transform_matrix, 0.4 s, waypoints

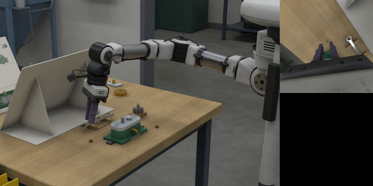R 610 478 89, 5 20 -98, 96 -28 0, 22. Base. Camera -591 1314 683, 71 -62 -33, -66 -75 0
matrix: 0.270 0.961 0.054 0.610 0.940 -0.275 0.199 0.478 0.207 -0.003 -0.978 0.089; gripper: 0.022
base: 0.000 0.000 0.000

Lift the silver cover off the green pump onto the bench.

matrix: 0.648 0.680 0.343 0.594 0.599 -0.733 0.321 0.414 0.470 -0.003 -0.883 0.116; gripper: 0.026
base: -0.001 0.000 0.000
